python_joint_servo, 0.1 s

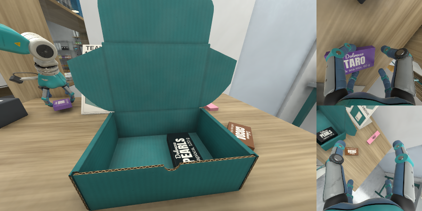R joints 15 87 43 144 -77 93 -40, 317 -337 324, 66 18 -73, 20 -98 -5, 126, tips 0 -73 123, 72 0 123, 0 72 123, -72 0 123. L joints 81 53 -86 62 -104 66 117, 653 406 48, 30 25 -92, 4 96 28, 77, tips 0 43 123, 47 0 123, 0 -48 123, -43 0 123. Torso joints 367. Base. Head -4 24. Camera 170 -7 211, 91 -7 -41, -7 -100 0
right.servo_j([0.269, 1.522, 0.749, 2.511, -1.350, 1.624, -0.694])
right.gripper.move(0.126)
right.move_thumb(0.000, -0.073, 0.123)
right.move_index(0.072, 0.000, 0.123)
right.move_middle(0.000, 0.072, 0.123)
right.move_ring(-0.072, 0.000, 0.123)
left.servo_j([1.422, 0.923, -1.509, 1.080, -1.814, 1.156, 2.038])
left.gripper.move(0.077)
left.move_thumb(0.000, 0.043, 0.123)
left.move_index(0.047, 0.000, 0.123)
left.move_middle(0.000, -0.048, 0.123)
left.move_ring(-0.043, 0.000, 0.123)
torso.move(0.367)
base.move(0.000, 0.000, 0.000)
head.move(-0.073, 0.420)

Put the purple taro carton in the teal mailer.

right.servo_j([0.271, 1.525, 0.750, 2.509, -1.347, 1.624, -0.693])
left.servo_j([1.486, 0.954, -1.529, 1.104, -1.770, 1.194, 2.025])
left.gripper.move(0.062)
left.move_index(0.035, 0.000, 0.122)
left.move_middle(0.000, -0.038, 0.123)
torso.move(0.366)
